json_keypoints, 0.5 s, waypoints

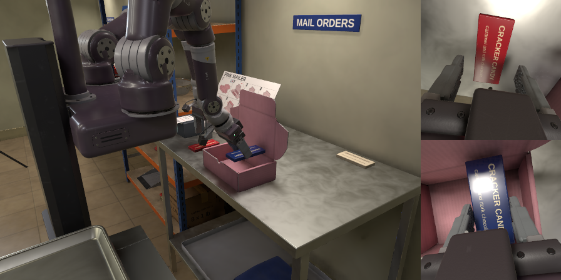R 423 -57 106, 53 -2 -85, -4 -100 0, 55. L 465 267 65, 0 0 -100, 0 -100 0, 78. Base. Camera -204 -871 560, 49 79 -37, 84 -54 -4
{"right": {"points": [359.4, -54.3, 207.7, 424.5, -19.6, 106.1, 421.5, -94.1, 106.0]}, "left": {"points": [464.8, 266.6, 185.4, 465.2, 217.8, 65.4, 464.8, 315.6, 65.5]}, "base": [0.0, 0.0, 0.000]}

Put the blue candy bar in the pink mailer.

{"right": {"points": [366.0, -55.1, 145.9, 431.2, -21.9, 44.2, 428.2, -93.5, 44.2]}, "left": {"points": [464.8, 266.6, 185.3, 465.2, 217.9, 65.3, 464.8, 315.7, 65.4]}, "base": [0.0, -0.1, 0.000]}
